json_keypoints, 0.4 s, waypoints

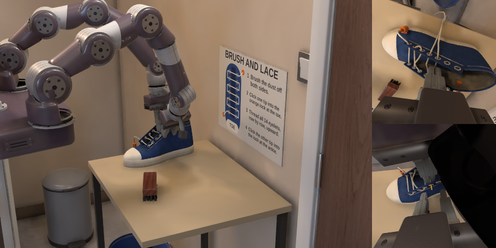R 503 -68 120, 12 64 -76, 99 -9 9, 26. L 504 -12 117, 0 -14 -99, 100 -2 0, 2. Base. Camera -353 -1557 782, 50 80 -35, 85 -53 -1
{"right": {"points": [488.3, -144.2, 212.0, 480.2, -66.0, 118.5, 525.7, -69.9, 122.5]}, "left": {"points": [504.4, 4.5, 235.6, 514.8, -12.3, 116.7, 492.9, -12.0, 116.7]}, "base": [0.0, 0.0, 0.000]}

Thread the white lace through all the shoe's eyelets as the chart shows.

{"right": {"points": [489.6, -133.7, 210.1, 488.3, -60.7, 113.7, 517.9, -62.0, 117.0]}, "left": {"points": [504.5, 4.4, 235.6, 514.0, -12.3, 116.7, 493.9, -12.0, 116.8]}, "base": [0.1, 0.2, 0.000]}
